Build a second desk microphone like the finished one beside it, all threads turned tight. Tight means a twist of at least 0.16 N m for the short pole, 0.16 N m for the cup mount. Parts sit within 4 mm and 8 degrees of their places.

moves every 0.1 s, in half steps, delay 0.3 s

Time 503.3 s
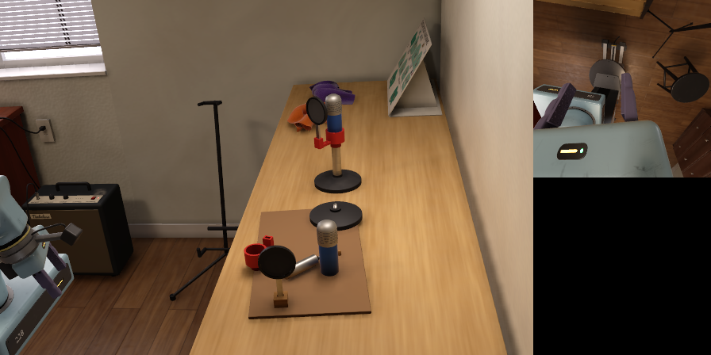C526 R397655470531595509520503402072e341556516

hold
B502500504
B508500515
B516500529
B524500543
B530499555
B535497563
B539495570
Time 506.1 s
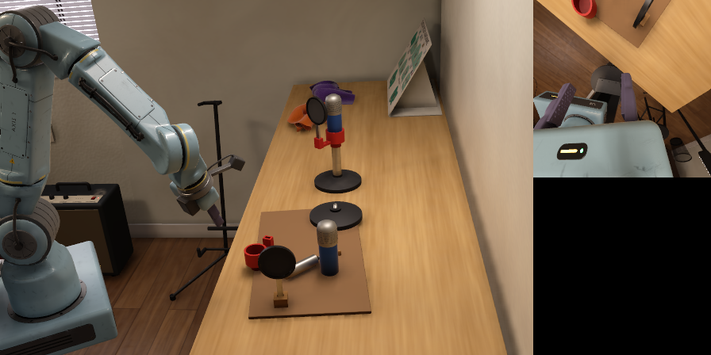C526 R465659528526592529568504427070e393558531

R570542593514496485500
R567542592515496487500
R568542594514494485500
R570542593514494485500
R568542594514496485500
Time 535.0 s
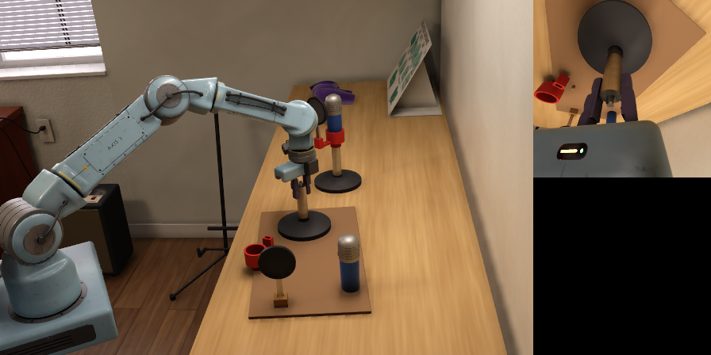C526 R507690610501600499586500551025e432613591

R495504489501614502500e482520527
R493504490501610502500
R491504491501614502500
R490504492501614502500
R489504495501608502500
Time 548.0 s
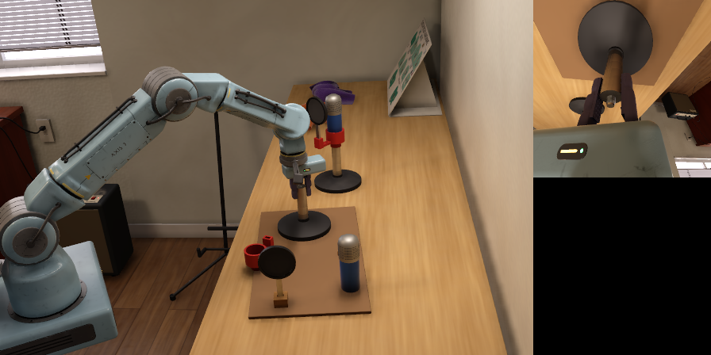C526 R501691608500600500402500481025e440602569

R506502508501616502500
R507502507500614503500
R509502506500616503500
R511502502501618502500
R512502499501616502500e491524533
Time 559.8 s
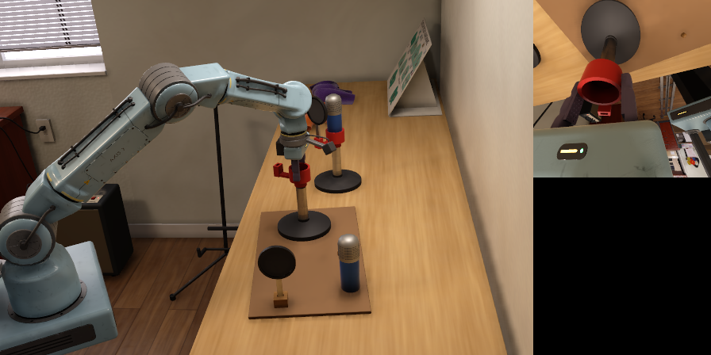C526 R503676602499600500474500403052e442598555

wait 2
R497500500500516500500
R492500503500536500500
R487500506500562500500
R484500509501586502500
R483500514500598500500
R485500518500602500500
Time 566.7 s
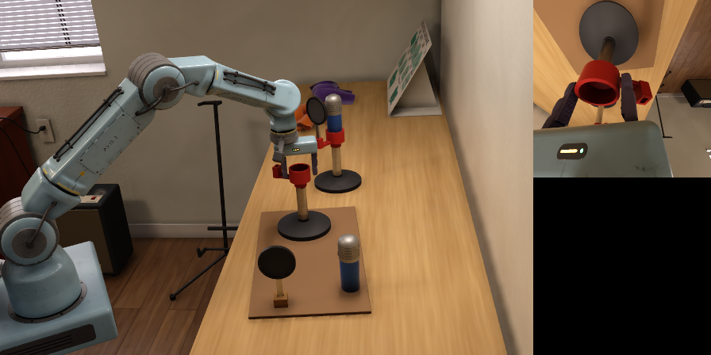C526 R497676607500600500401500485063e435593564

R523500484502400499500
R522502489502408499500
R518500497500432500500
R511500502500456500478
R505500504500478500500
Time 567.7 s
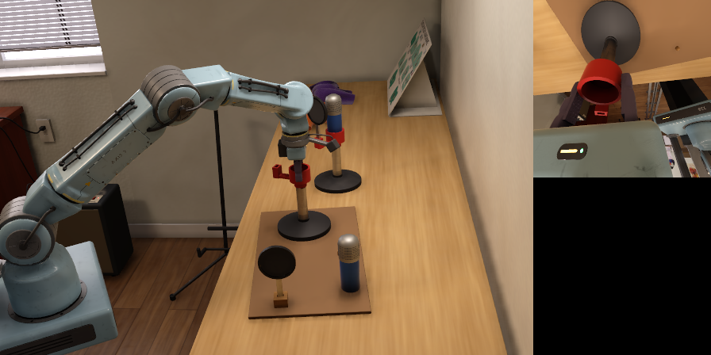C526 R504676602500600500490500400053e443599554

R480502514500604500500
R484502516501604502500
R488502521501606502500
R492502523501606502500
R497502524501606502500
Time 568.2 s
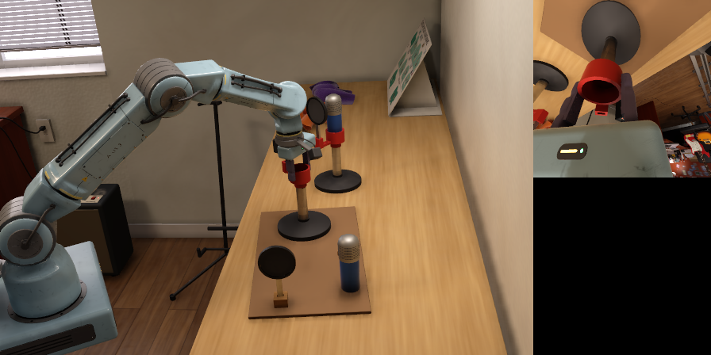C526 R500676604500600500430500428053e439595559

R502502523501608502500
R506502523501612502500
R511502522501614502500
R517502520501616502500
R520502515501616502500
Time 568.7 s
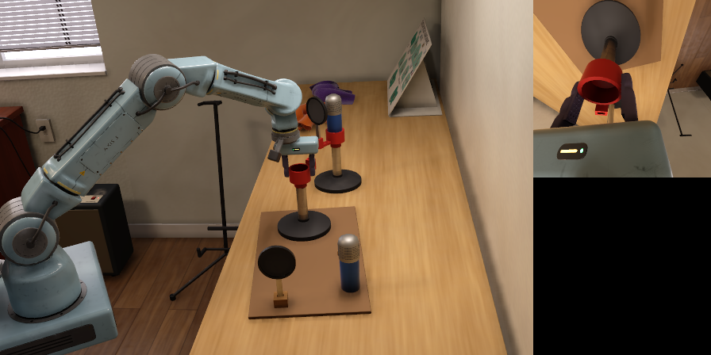C526 R498676610500600500402500520053e434595568

R522502511501616502500
R525502504503616500500
R526502499503616500500
R525502494503618500500
R524502488503618500500
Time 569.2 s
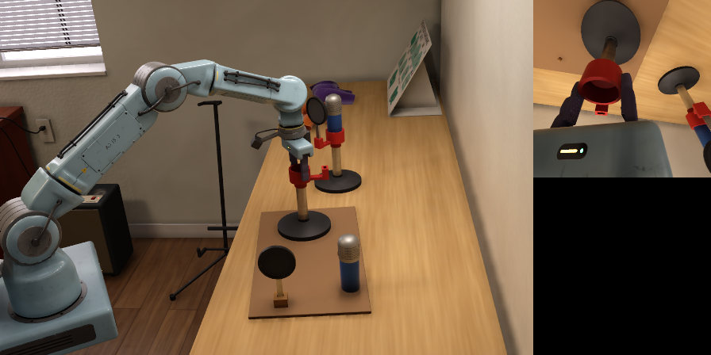C526 R503676615500600499472501596053e433601578

R520502483503618500500
R518502480503616500500
R513502476503616500500
R507502475502616499500
R502502474502618499500e485500520
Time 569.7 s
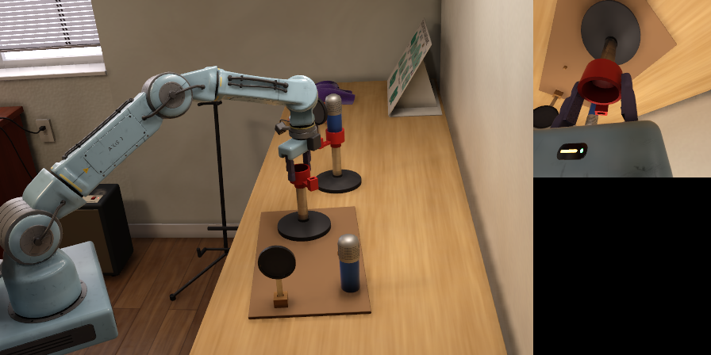C526 R509676613500600499572500569053e435608583

R494504475502614499500e481498525
R490504475500618500500
R485504479500616500500
R480504482500616500500
R479504488500612500500
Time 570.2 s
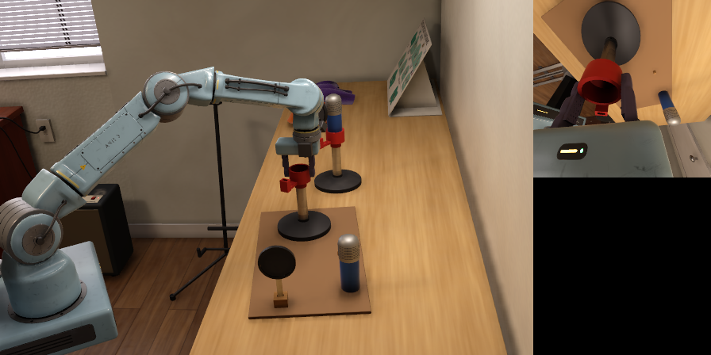C526 R510676606500600500595500468053e432609588

R477504492500610503500
R480504497500590503500
R486504500500562500500
R493504500501534502500
hold
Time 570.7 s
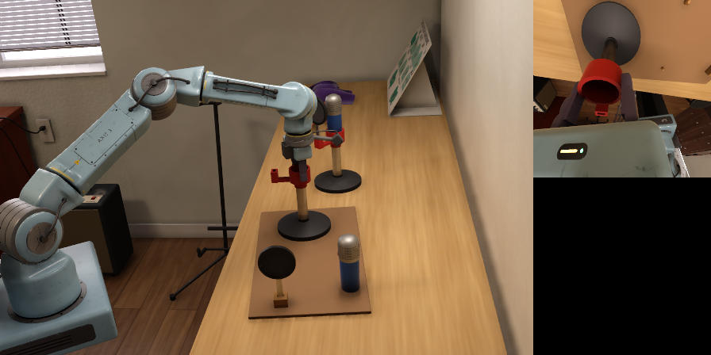C526 R505676602501600500518500402053e425610596

hold
R500504500500500500510
R500504497
R502504496501496502500
R504500495501482502500
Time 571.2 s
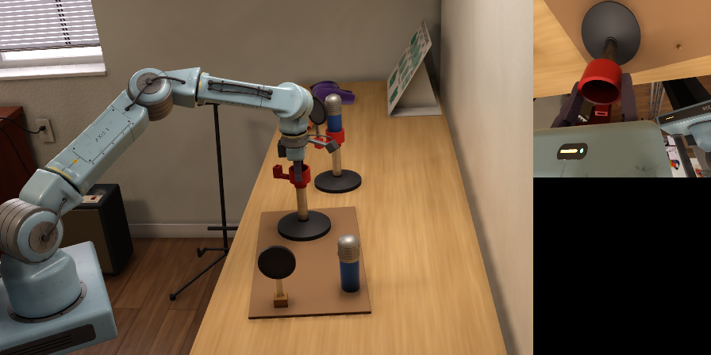C526 R503676602500600499488499401053e423611599

R508498494500464500500
R516500498500434500500
R523502506500408500500
R527500510500392500500
R524498517500386500500
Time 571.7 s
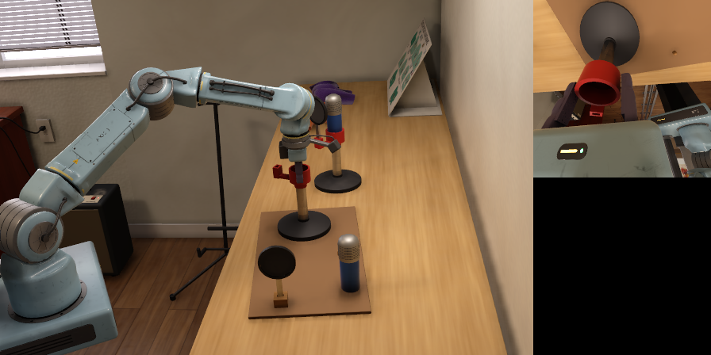C526 R504676601500600500501500400063e424610597

R521498522502384499500
R516500526502384499500
R511500529499384498500
R504500529499384498500
R495500531500384500500
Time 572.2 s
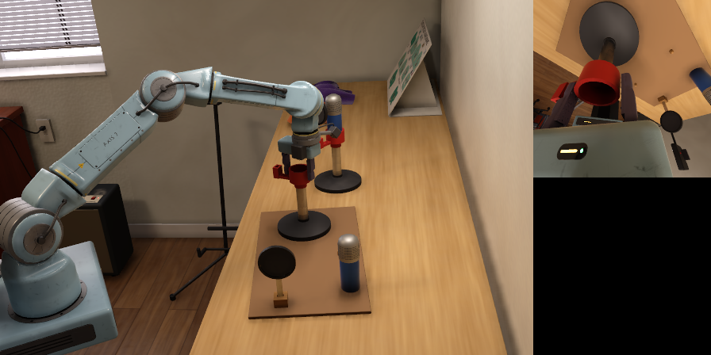C526 R510676605500600500584500445063e432609588

R491498529500386500500
R484500526500382500500
R479502522500382500500
R473500517500382500500
R471500511500384500500
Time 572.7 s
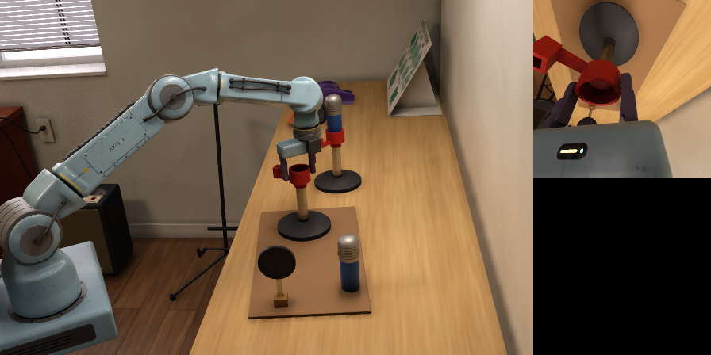C526 R511676612500600500587500549063e435610584

R470500502500384500500
R469498497502382499500
R470498492502386499500
R474500484499384498500
R479500481499386498500
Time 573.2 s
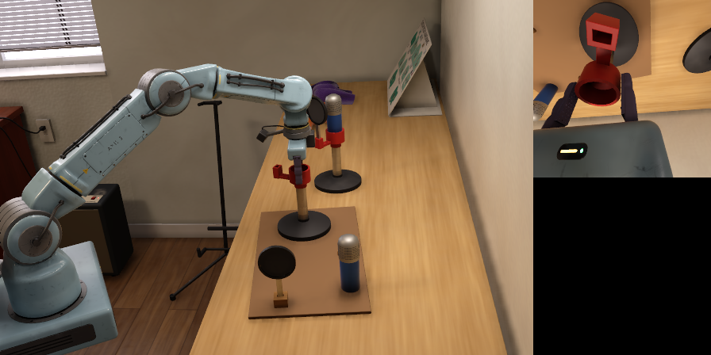C526 R504677616499600500496500600063e434604580

R481500477500386500500
R488500472500384500500
R495500472500388500500
R502500472500390500500
R506500471500394500500
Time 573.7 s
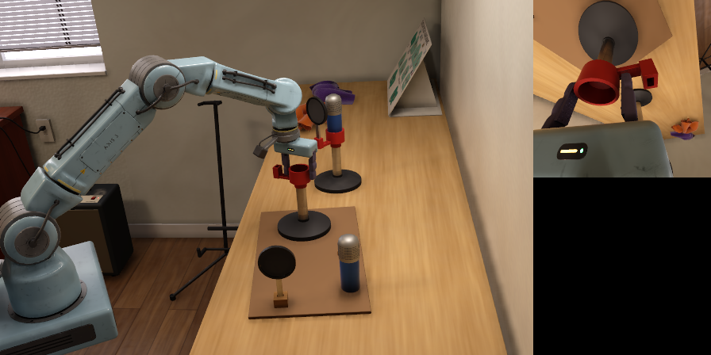C526 R497676612499600500410500543063e434595570

R510500473502394499500
R514500478502398499500
R519500482499400498500
R524502486499398498500
R523500491500408500500
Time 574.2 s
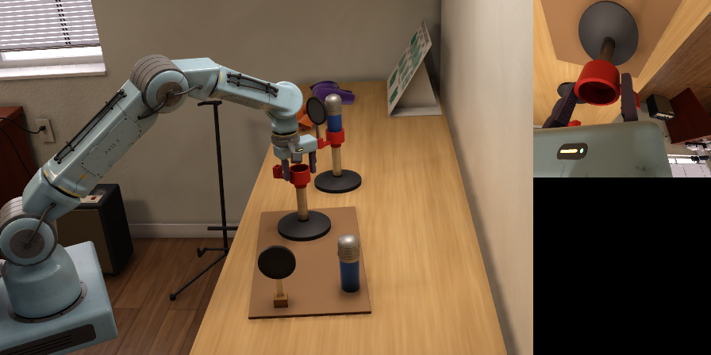C526 R498676604500600500416499446063e438594560

R519500496500432500500
R510500503500460500478
R505500504500480500500
R501500504500500500500
R494500502500522500500
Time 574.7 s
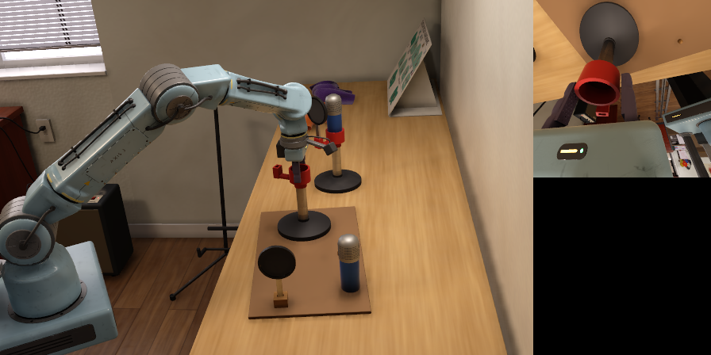C526 R503676601500600499484499401063e443598554

R490500502501546502500
R485500506501574502500
R481500508500594500500
R480500514500602500500
R483500517501604502500
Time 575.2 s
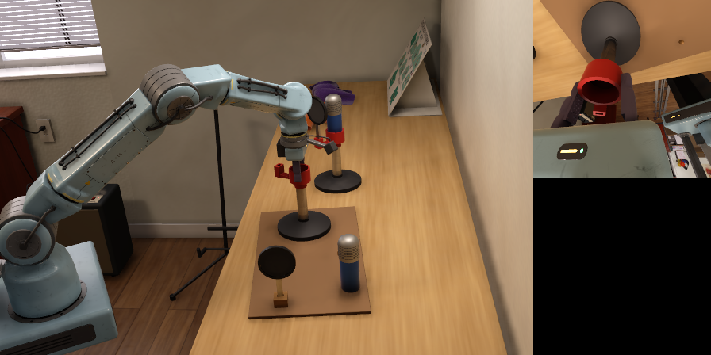C526 R503676602500600499476499403053e442598555

R488500521501604502500
R491500521501604502500
R497502524501608502500
R500502524501610502500
R507502524501614502500
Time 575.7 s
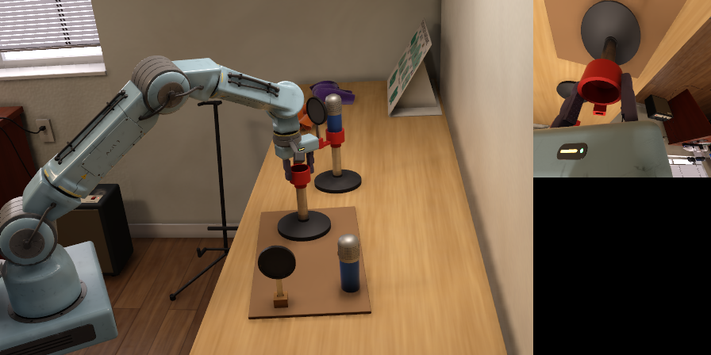C526 R498676606500600499408500461053e437594562

R512502524501614502500
R517502520501616502500
R520502515501616502500
R522502511501616502500
R526502506501618502500
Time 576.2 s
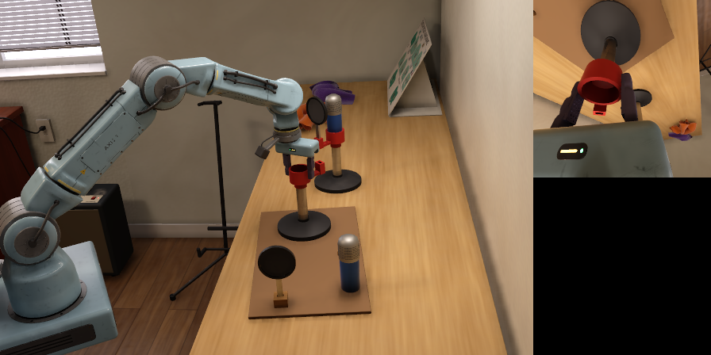C526 R500676613500600500427500568053e434598574

R526502499503616500500
R525502494503616500500
R524502488503618500500
R520502483503616500500
R517502478503616500500
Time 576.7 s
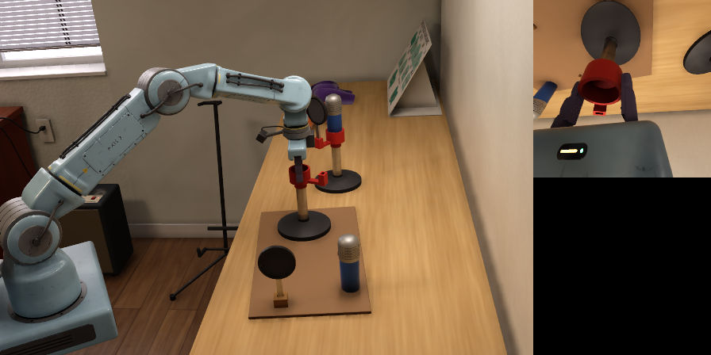C526 R505676615500600500515500599053e434604581

R513502476502618499500e494510516
R506502474502620499500e489504520
R502502474502618499500
R494502475500616500500
R490502475500616500500
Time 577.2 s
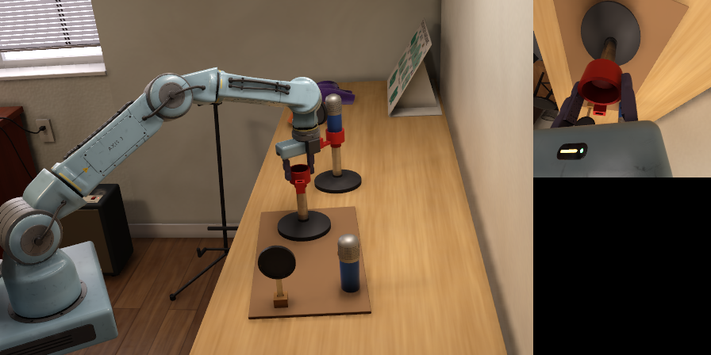C526 R510676611500600500595500531053e435610585

R485502479500614500500
R483502483500610500500
R482502488501598502500
R483502493501582502500
R485502496501568502500
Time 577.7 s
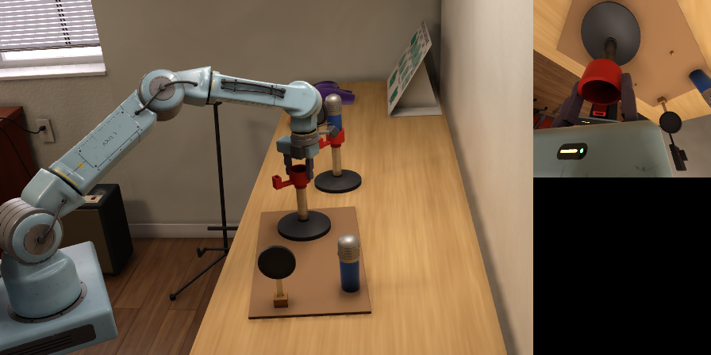C526 R509676604501600500572499430053e430609590

R486502498501560502500
R490502500501546502500
R493502500501532502500
R496502501501518502500
hold
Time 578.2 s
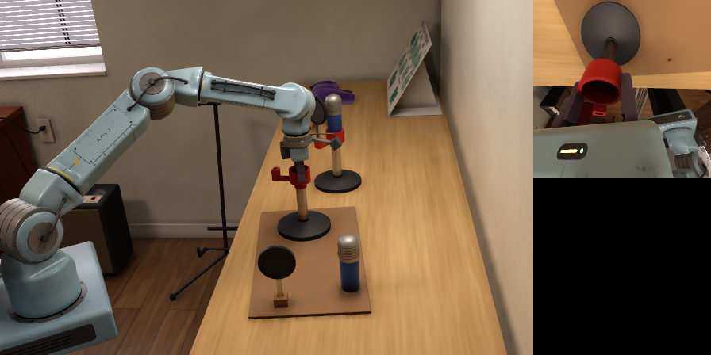C526 R505676602501600499505499400053e424610597

hold
R499502498501502502512
R500502497
R501502494
R500496493
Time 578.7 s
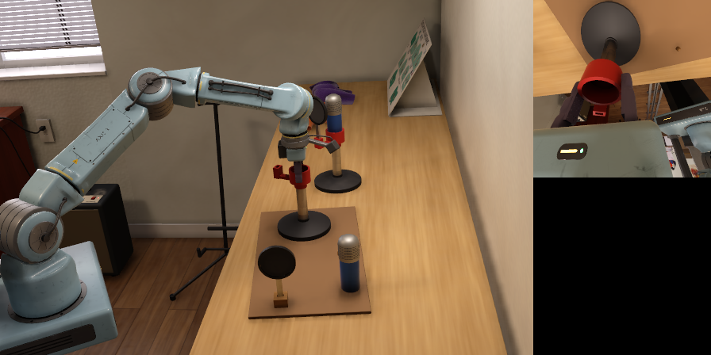C526 R504676602501600499490499400053e423611598

R498478494
R500462493498502497500
R506460474493506490500
R509470450486512480500
R516496418478522469497
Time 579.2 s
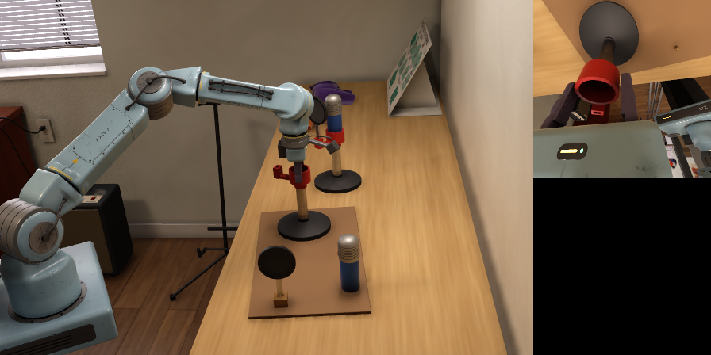C526 R503675601500600500489500401065e423609597

R520522396474528460497e460538555
R522536382473532451500e466580573
R527552361468534447500e479606571
R527572354464534452500
R521584360461532454500
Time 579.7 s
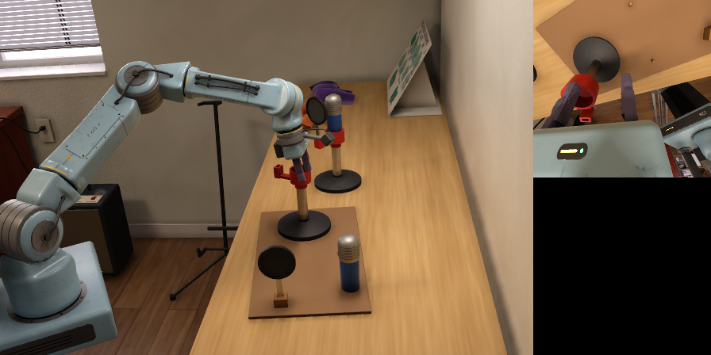C526 R506669586521597486474492404065e415608603

R519570384464526459500
R519560384464524462500
R520552407464520469500
R509524440471516476500
R499506464481508484500
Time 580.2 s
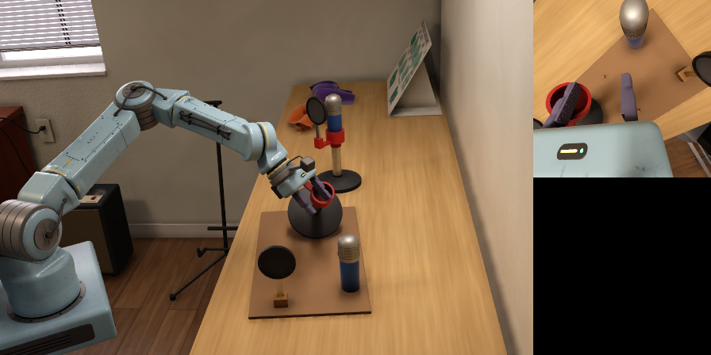C526 R511676554558573465446503416064e413623612

R501506487
hold
hold
hold
hold
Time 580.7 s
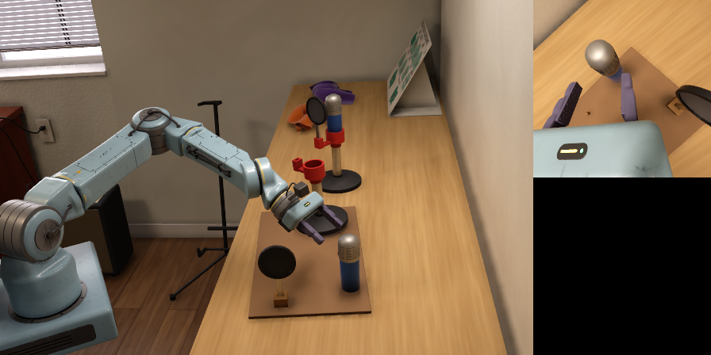C526 R514683540566555448438501422062e416640615

R505504494
R514508488
R525518480
R536528475
R538532471
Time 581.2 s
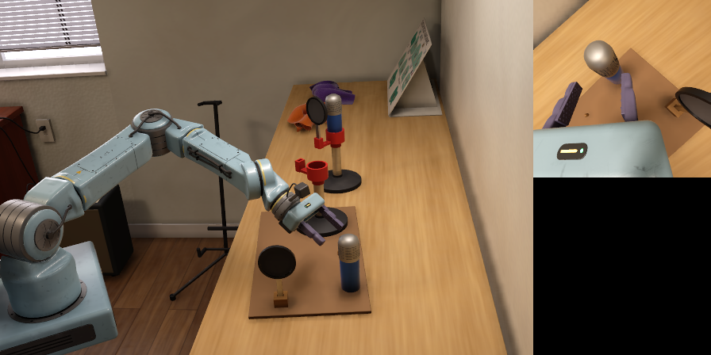C526 R515683539566554447438500422062e417640615

R538530474
R531522485502500499500
R524516493502500499471
R513508501500500500500
hold
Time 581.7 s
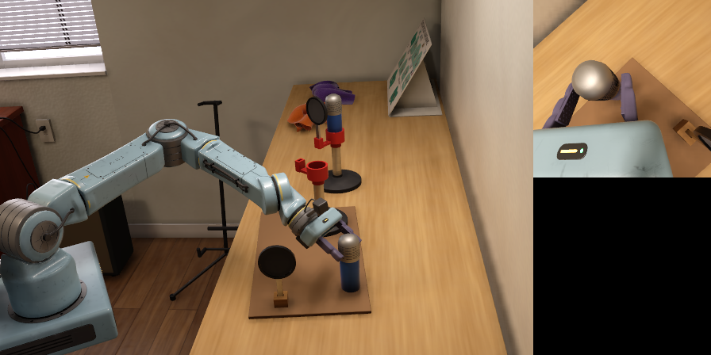C526 R524690532566554447437500422062e426646609

hold
R501498502
R501490502
R500478500
R500462500e497478500
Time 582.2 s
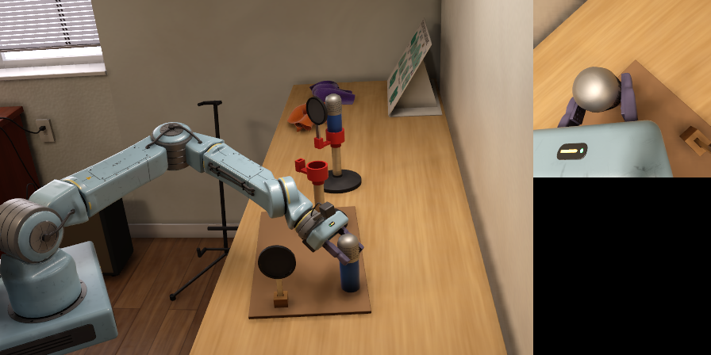C526 R526692532566554447437500422045e428647607

R500452500e494476502
R498458501e494478502
R500470500e496482501
R500486500e500488497
Re502492496
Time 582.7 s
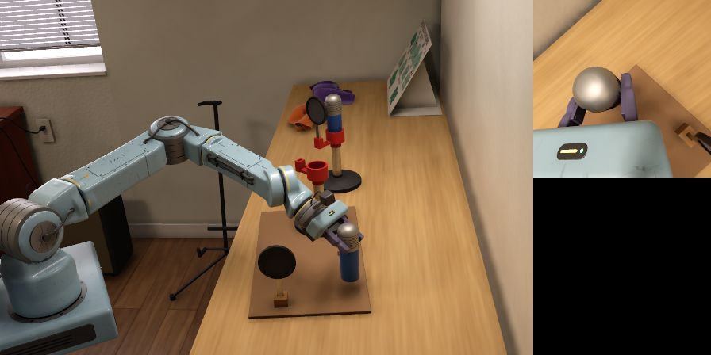C526 R526683532566554447437500422045e428643607

hold
hold
R496490508501496502500
R489480520502488503500
R479466539505476507500
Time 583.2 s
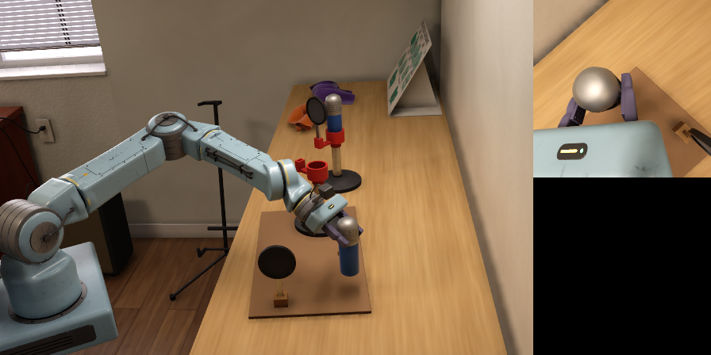C526 R526681532565554447437500422045e427640607

R472452554505466511500e460418506
R467440565505460511500
R463436570505456507500
R462434571505454504500
R463434573503454500500
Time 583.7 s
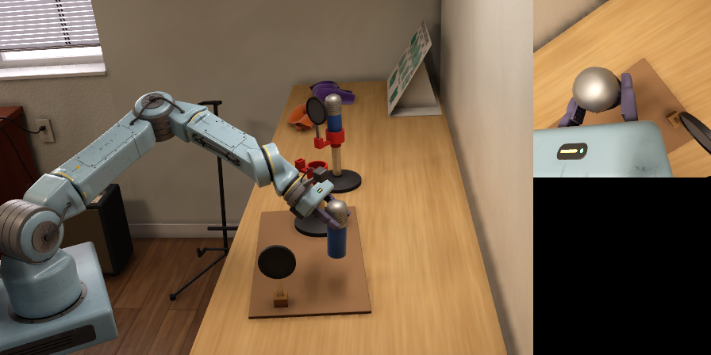C526 R522673542571560463454499411045e422628608

R465432571502454496500e445434495
R462434571501454494500e447440494
R464436567501456492500
R468442562502462489500
R477458543500474490500
